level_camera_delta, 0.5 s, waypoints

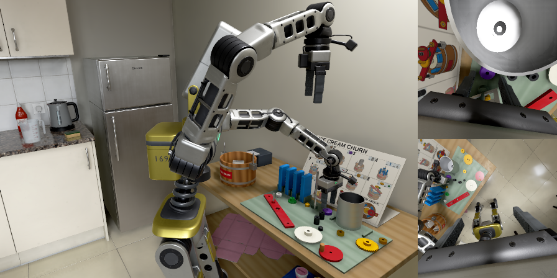R 291 137 825, 0 100 0, -13 0 -99, 110. L 499 654 1115, 0 100 0, -82 0 -57, 52. Base. Camera 712, -1 30 95, 100 2 0

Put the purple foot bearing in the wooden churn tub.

R500500500 L499532501500500500500 B500500500
